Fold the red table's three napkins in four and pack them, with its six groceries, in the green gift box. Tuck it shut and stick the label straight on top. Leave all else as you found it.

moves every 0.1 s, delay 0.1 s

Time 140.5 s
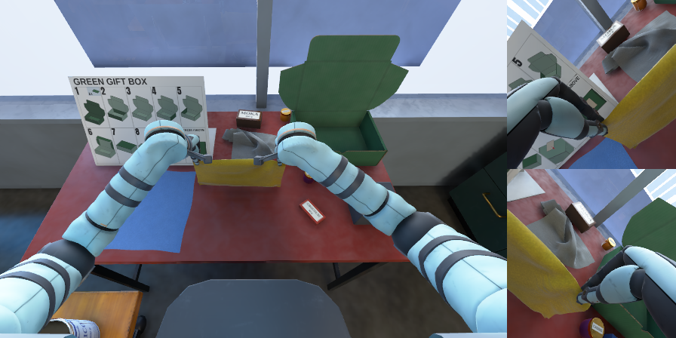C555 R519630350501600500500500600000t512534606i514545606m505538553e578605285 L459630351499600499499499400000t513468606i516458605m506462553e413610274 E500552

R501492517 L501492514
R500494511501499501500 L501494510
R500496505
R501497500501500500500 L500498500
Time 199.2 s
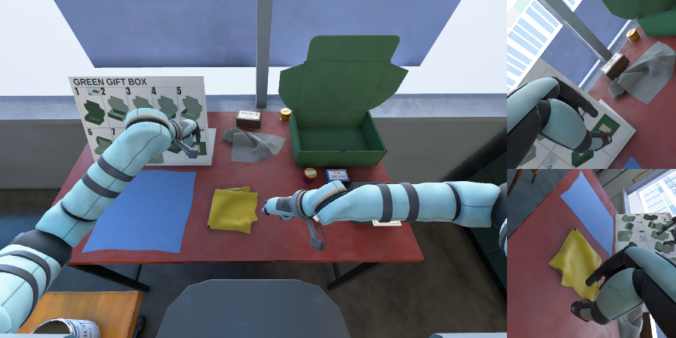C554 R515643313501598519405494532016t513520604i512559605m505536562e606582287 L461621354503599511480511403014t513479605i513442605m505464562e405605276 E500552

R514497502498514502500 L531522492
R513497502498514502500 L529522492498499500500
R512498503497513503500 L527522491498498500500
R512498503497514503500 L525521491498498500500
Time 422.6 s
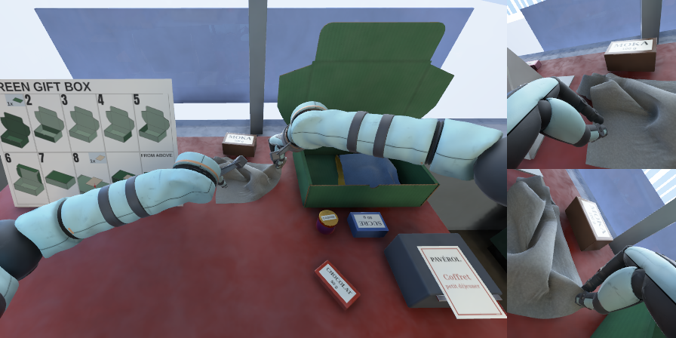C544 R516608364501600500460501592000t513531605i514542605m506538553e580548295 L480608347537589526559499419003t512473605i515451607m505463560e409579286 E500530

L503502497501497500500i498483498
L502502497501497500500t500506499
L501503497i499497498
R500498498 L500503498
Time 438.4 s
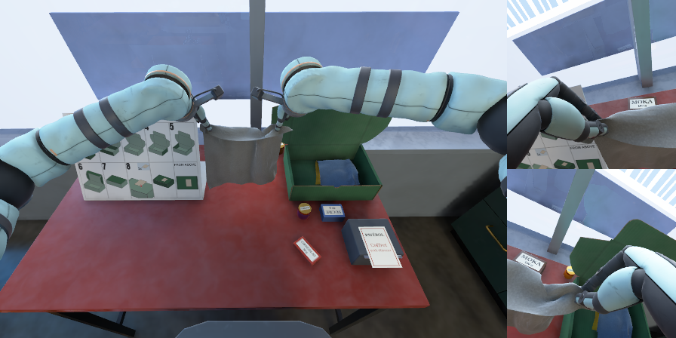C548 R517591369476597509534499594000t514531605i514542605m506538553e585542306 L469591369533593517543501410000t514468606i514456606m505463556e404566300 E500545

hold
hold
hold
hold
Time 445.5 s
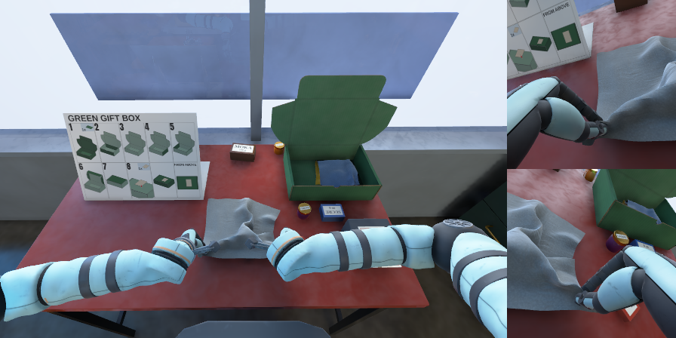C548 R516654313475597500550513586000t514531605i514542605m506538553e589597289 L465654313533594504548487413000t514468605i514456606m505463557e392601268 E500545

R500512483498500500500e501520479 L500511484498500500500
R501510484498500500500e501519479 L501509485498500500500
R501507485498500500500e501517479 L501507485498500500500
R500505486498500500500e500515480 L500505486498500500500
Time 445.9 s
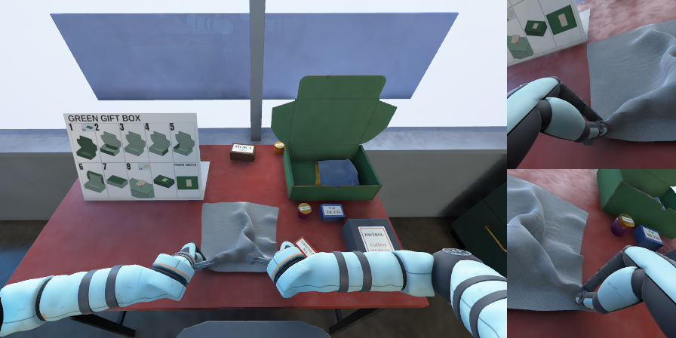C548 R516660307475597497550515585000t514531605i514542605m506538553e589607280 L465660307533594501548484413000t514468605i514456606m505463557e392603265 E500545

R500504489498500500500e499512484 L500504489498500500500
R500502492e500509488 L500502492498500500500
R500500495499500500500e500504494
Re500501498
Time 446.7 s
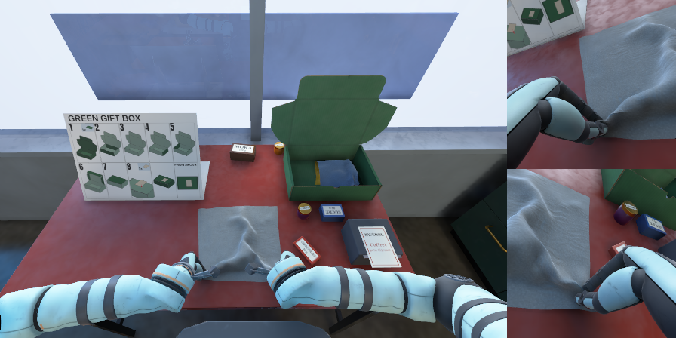C548 R516662302475597494550518585000t514531605i514542605m506538553e589612272 L465663302533594498548481414000t514468605i514456606m505463557e391604262 E500545

R501499499501499500500 L500499499501501501500
R501500499502498499500e500504494 L500500499502502502500
R501501498503497498500e498507491 L500501499503503503500
R501502498504497497500 L500501498503503504500
R501502498505497497500e499504493 L500501498504503505500
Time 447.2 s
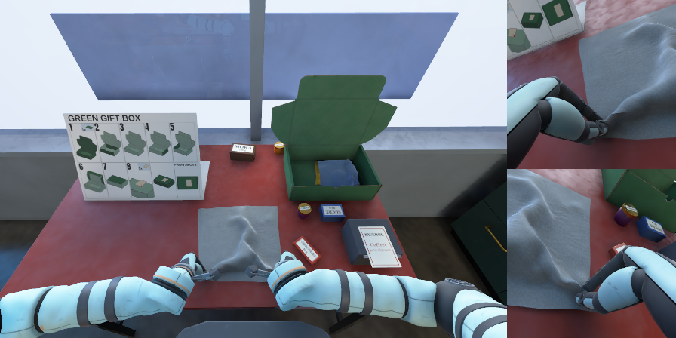C548 R516663301477597495548515587000t514531605i514542605m506538553e589614270 L465663301531595499546485412000t514468605i514456606m505463557e392605262 E500545

R501502498505497497500e499505491 L500502498504504504500
R501501498504497498500e499504492 L500502498503503503500
R501501498502498499500 L500501499502502503500
R501500499501499499500
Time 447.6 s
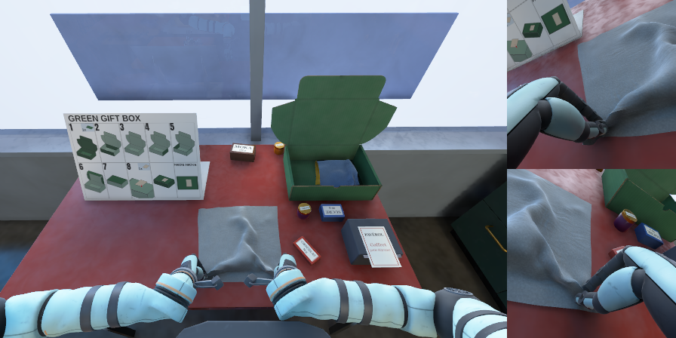C548 R517664301481598500544508589000t514531605i514542605m506538553e588616267 L465664301526597503542491410000t514468605i514456606m505463557e393606262 E500545

hold
hold
hold
Rt500508498i501493498m500499501 Lt500496498i501503499m500500501
Rt499497500i499506501m500499504 L500499498t499506500i499492501m500500503
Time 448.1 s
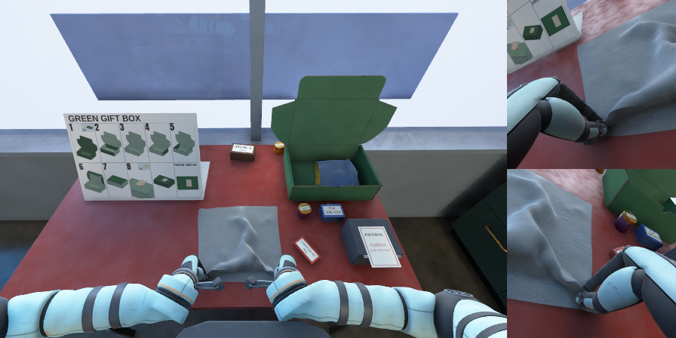C548 R517665301482598501543507590000t514531605i514542605m506538553e588616266 L465665301524597503541493409000t514468605i514456606m505463557e393606262 E500545

Rt499485500i499519501m500499507 Lt499516499i499481500m500500505
Rt499483500i498523501m500500505 Lt499518500i498478501m500500505
Rt500484499i499522499m499500505 Lt500515499i499479499
Rt500492499i500511498m499500502 Li500491498
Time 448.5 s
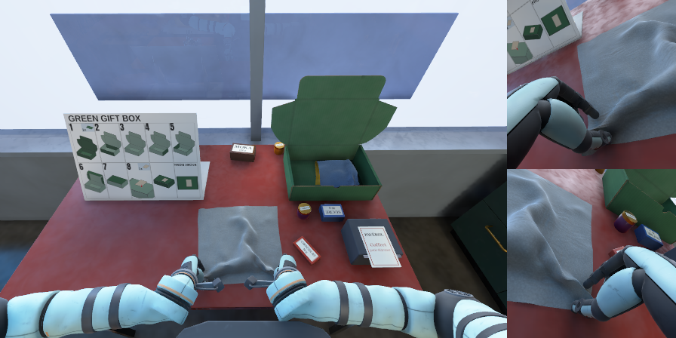C548 R517665301482598501543507590017t513518605i513559607m506537559e588616266 L465665301524597503541493409018t513482605i513440607m505463562e393606262 E500545

Rm500500503 L500498499i500497499
Rm500500502 Lt500501500
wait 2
R501499499
hold
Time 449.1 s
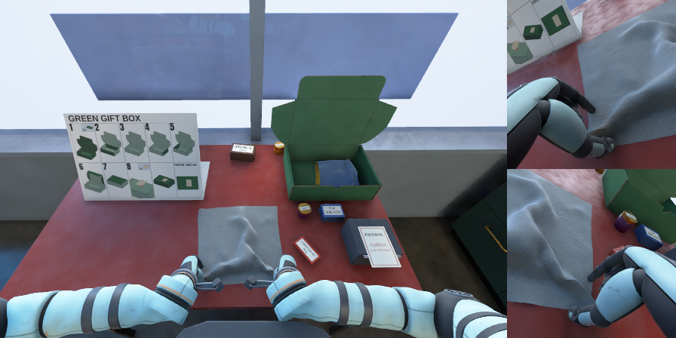C548 R517665301482598501543507590026t513513604i513566605m505537562e588616266 L465665301524597503541493409026t513487605i513434605m505463562e393606262 E500545

R501499498 L499499499
R502498498 L499499498
L499498498
R501499499 L499498498
R501499498 L499499498
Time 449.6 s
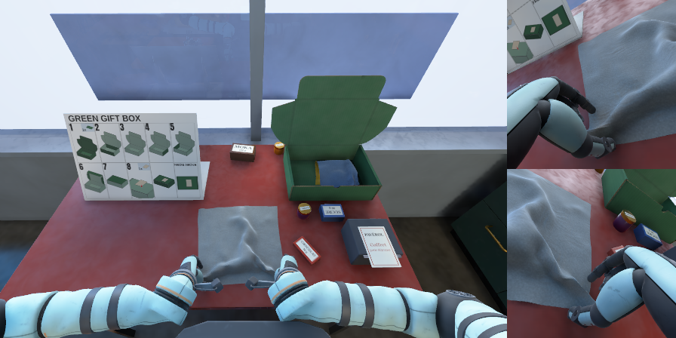C548 R517665301482598501543507590026t513513604i513566605m505537562e589616266 L464665301524597504541493409026t513487605i513434605m505463562e392606262 E500545

R502499498
L499499498
R501498498
R501498498 L499498498
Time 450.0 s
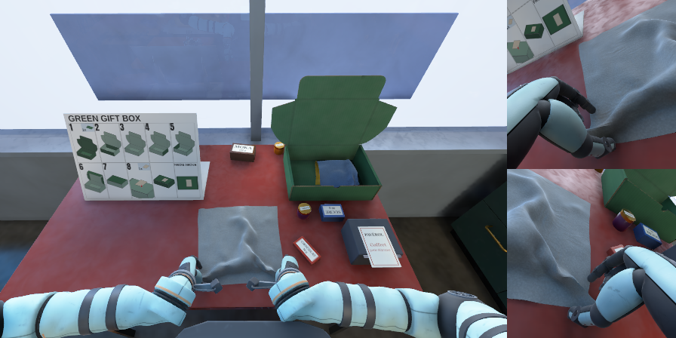C548 R518665301482598501543507590026t513513604i513566605m505537562e589616266 L464665300524597504541493409026t513487605i513434605m505463562e392605261 E500545

hold
hold
Rt500499500i500501500
R501494499t500496500i500504500 L500494499t500504500i500496500
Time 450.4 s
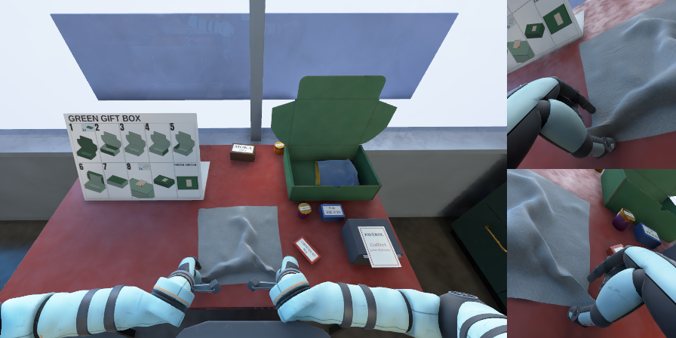C548 R518665300482598501543507590026t513513604i513566605m505537562e590616266 L463665300524597503541493409026t513487605i513434605m505463562e392605261 E500545

R501490499 L500489500
R501486501 L499485501
R501483502501500500500 L499483502e496494504
R501485503 L499485503501500500500e497494505
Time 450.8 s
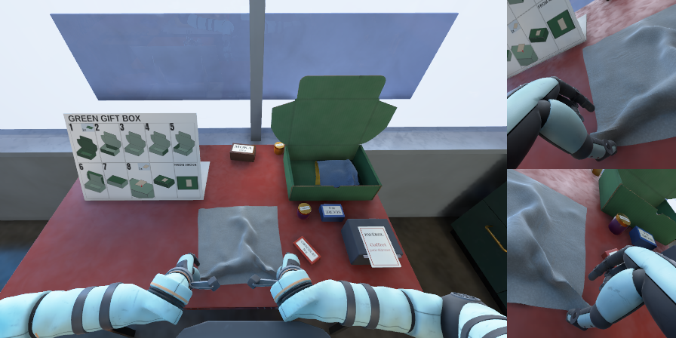C548 R518660301481598502543507590031t513510604i513569605m505537562e590616265 L463660301524597503541493409031t513491605i513431605m505463562e391604261 E500545

R500489504 L499488504e498496505
R500493507501495498500 L499493506500503503500
R499497509501490496500 L499497508500507506500
R499498513501488495500 L500498511501509507500
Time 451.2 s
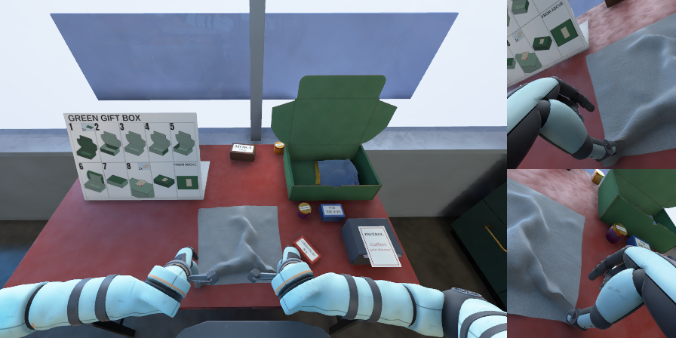C548 R519656304484599502538505592031t513509604i513570605m505537562e590615267 L462656303521598503538495408031t513491605i513431605m505463562e390602264 E500545

R499499516501487495500 L500499514500510507500
R497499519501486495500 L500499518500510507500
R496499522501486494500e499480526 L499499521501510507500
R496500525501486494500 L500500523500511507500
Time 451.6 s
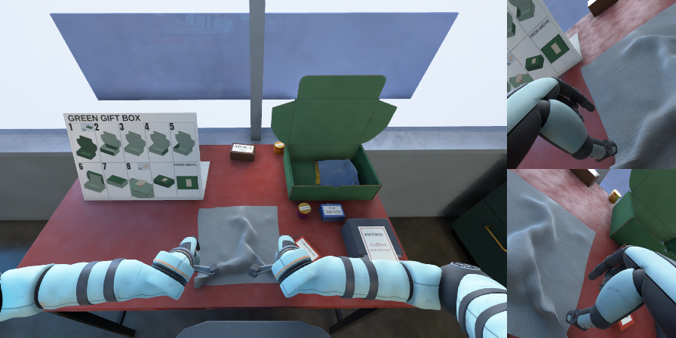C548 R517657311491600501519501598031t513509604i513570605m505537562e591609275 L462657310511599501524499403031t513491605i513431605m505463562e391599270 E500545

R496501526500487495500 L500500524500510507500e505487520
R497500522500490496500 L500500520501508506500e505490517
R498500516501492497500 L500500514500506504500
R499499508 L500500507500503502500
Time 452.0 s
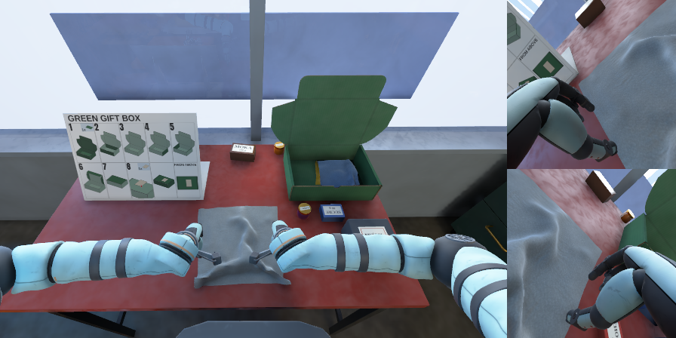C548 R516658322499600500502500600031t513509604i513570605m505537562e589601285 L461658320501600501511501401031t513491605i513431605m505463562e393594278 E500545

hold
hold
hold
R500501499t500499500i500501500 L500500499t500501500i500499500
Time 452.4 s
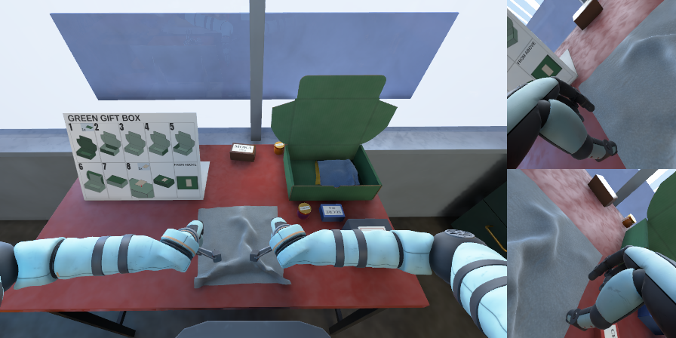C548 R516658323500600501500499600031t513509604i513570605m505537562e589600287 L461658321500600501509501400031t513491605i513431605m505463562e394593279 E500545

R500503499 L501502499500499500500
R501505499499500500500 L501504498
R502506499 L501506498500498500500
R501507499 L501506498
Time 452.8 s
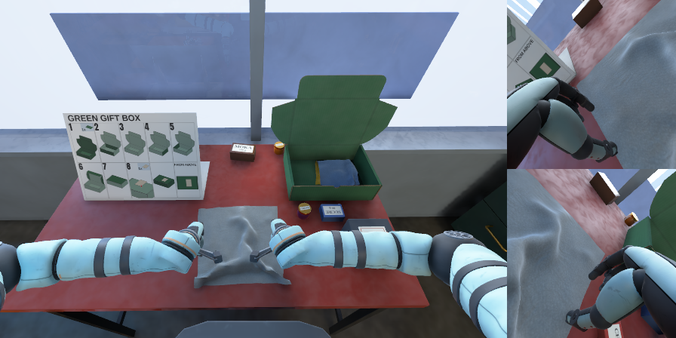C548 R516660323500600500500500600033t513509604i513570605m505537562e589600286 L461660321500600500510500401033t513492605i513430605m505463562e394594279 E500545

R501507499 L501506498500499500500
R501506499 L501507498500499499500
R501506499 L501507499
R500507499 L500506499500499500500
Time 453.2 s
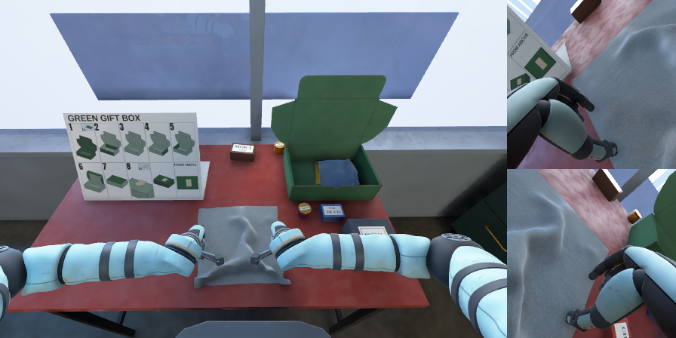C548 R516663323500600500500500600033t513509604i513570605m505537562e588601285 L461663320501600500513500401033t513492605i513430605m505463562e395596278 E500545

R500507499499500500500e498499502 L500506499
R500505499 L500505499
R500502499 L500503499
L501501499
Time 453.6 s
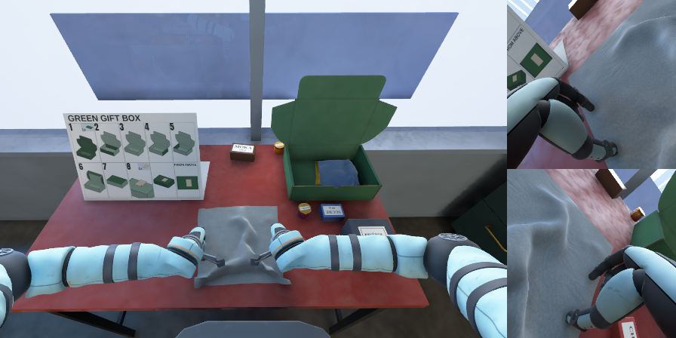C548 R516666323500600499500501600033t513509604i513570605m505537562e588601286 L461666321501600500513500401033t513492605i513430605m505463562e396598277 E500545

R501502499i500500501
hold
Rt500499501
Rt500503500i500497500 Lt500497500i500503500
Rt500505500i500495500 Lt500495500i500505500
hold
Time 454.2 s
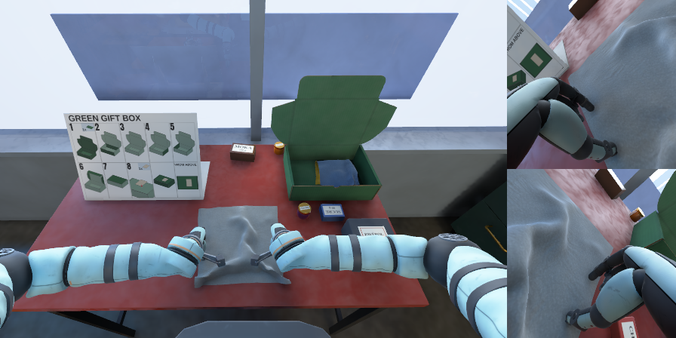C548 R516666324500600500500500600032t513509605i513570605m505537562e588602286 L461666321501600500513500401032t512491604i512430605m505463562e397598278 E500545

Rt500505500
Rt500505500i500495500 Lt501495500i501505500
Li501505500
Rt500504500i500495500 Li501505500
Rt500504500i500495500 Lt500496500i500505500
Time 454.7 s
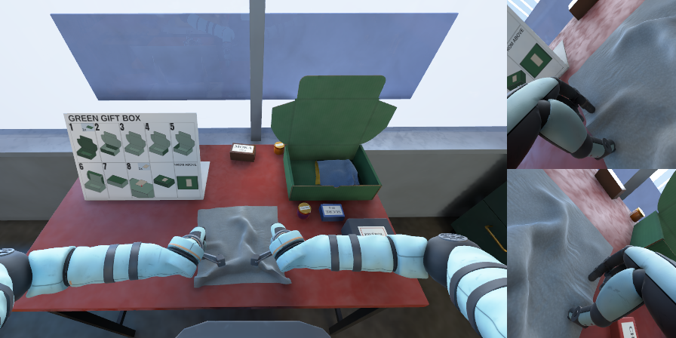C548 R516666324500600500499500600027t512513604i512568605m505537562e588601286 L462666321501600500513500401026t512488604i512434605m505463562e397598278 E500545

Rt500504500 Lt500496500i500505500
Rt500504500i500495500 Lt500496500i500505500
Rt500504500 Lt500495500i500505500
Rt500504500i500495500 Li500506500
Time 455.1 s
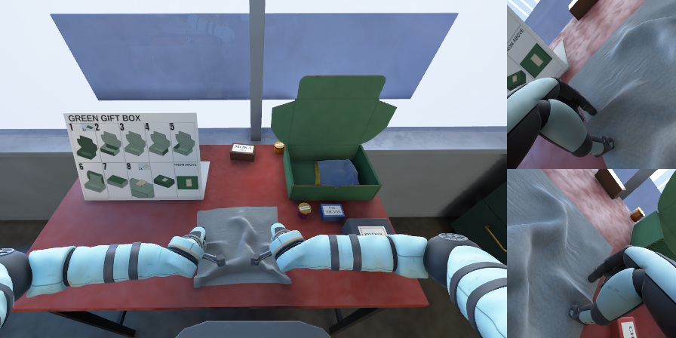C548 R516666324500600500500500600023t512516605i512566605m505537562e588601286 L462666321501600500513500401022t512485605i512438605m505463562e396598278 E500545

Ri501494500 Lt500495500i500506500
Rt500504500 Lt500495500i500506500
Rt501504500i501494500 Lt500495500i500506500
Rt500505500 Lt501495500i501507500
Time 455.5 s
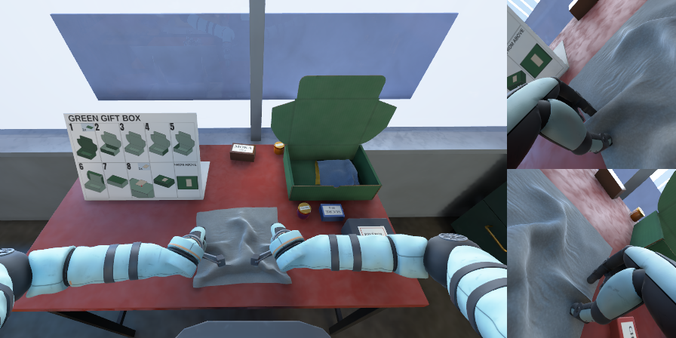C548 R516666324500600500500500600020t512518605i512564605m505537562e588601286 L462666321501600501513500401015t512481605i512443606m505463562e396598278 E500545

Ri500494500 Lt501495500i501507500
Rt500505500i500494500 Lt500495500i501507500
Rt500505500i500494500 Lt500495500i501508500
Rt500505500i500493500 Lt500495500i501508500
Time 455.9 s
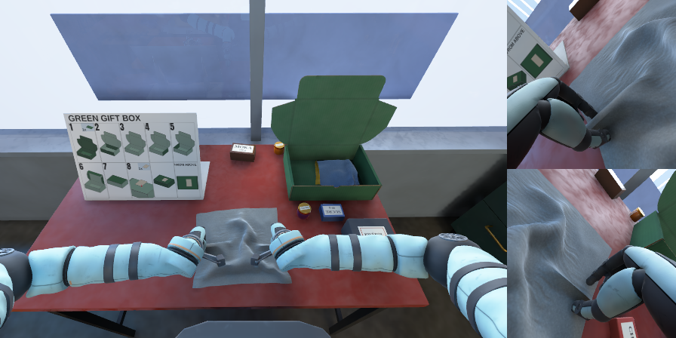C548 R516666324500600500500500600015t512522605i512561606m505537562e588601286 L462666321501600501513501401007t513476605i513448606m505463562e396598278 E500545

Rt501505500i501493500 Lt500495500i501509499
Rt500505500i501492500 Lt500494500i501509498
Rt500505500i501491500 Lt500494500i501509498
Rt500505500i501491499 Lt500497500i501505499
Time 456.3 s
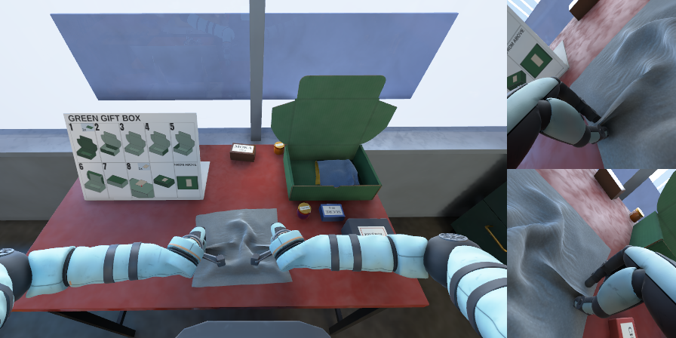C548 R516666324500600500500500600007t513527605i512557606m505537562e588601286 L462666321501600500513500401000t512471605i514455606m505463562e396598278 E500545

Rt500505500i501493499 Lt501494498i502508497m500500499
Rt500506500i501496499 L499502500t501490496i502513495m500500497
Rt500506499 Lt501488496i502514495
Rt500506499 Lt502487496i502512495m500500497
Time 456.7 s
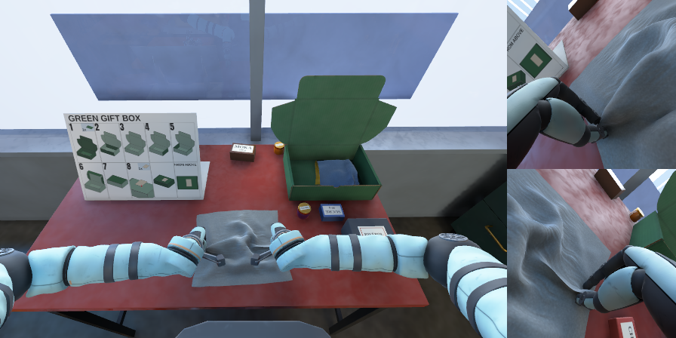C548 R516666324500600500500500600000t513532605i513552606m505537562e587601286 L461666321501600500513500401000t512472605i514459605m505463561e396598278 E500545

Rt500507499 Lm500500497
Rt500505500
Rt500505500 Lm500500497
Rt501503499i501495499
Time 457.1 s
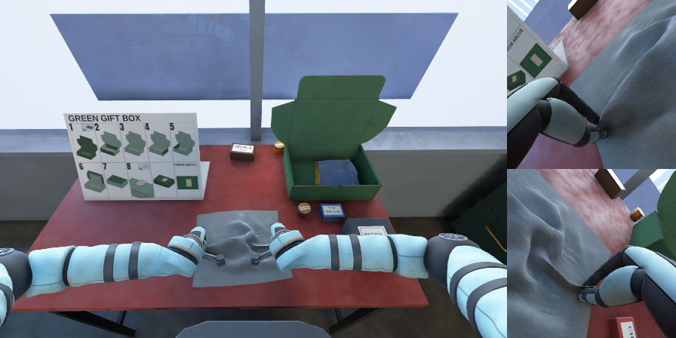C548 R516666324500600500500500600000t512536605i513551606m505537562e587601286 L461666321501600500513500401000t512471605i514459605m505463558e396598278 E500545

R500503499t501507497i501489497m500500499 Lm500500497
Rt501512496i502485496m500500497
Lm500500498
Rm500500497 Lm500499498
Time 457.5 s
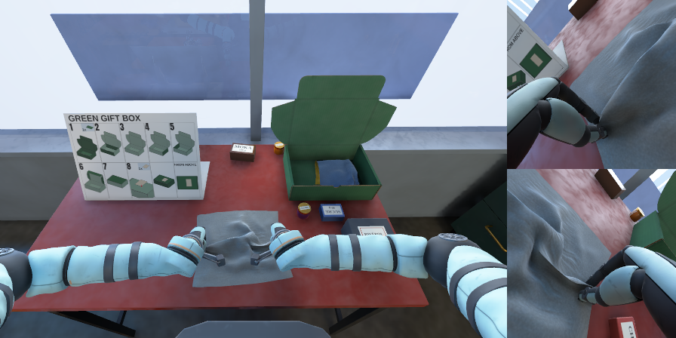C548 R516666324500600500500500600000t512537605i513550606m505537561e587601286 L461666321501600500513500401000t512471605i514459605m505463554e396598278 E500545

Ri502487496m500500497
Rt502513496
Rm500500497
Ri503486495
Rm500500497
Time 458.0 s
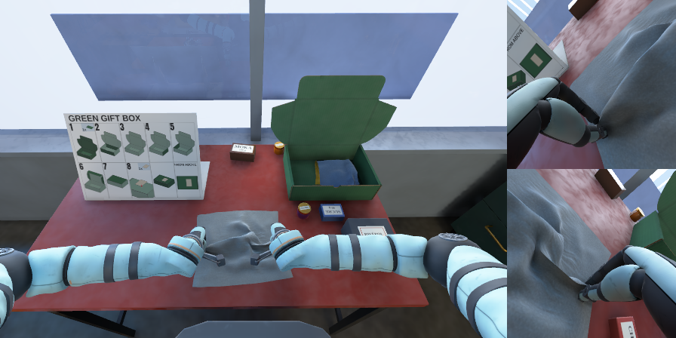C548 R516666324500600500500500600000t512537605i513550606m505537557e587601286 L461666321501600500513500401000t512471605i514458605m505462553e396598278 E500545

Ri502486495
R501501499 L499499499
R501498499m500500498 L498497499500501501500
R502494499m500500498 L498493500500502500500
R503490498 L498489499e495491503
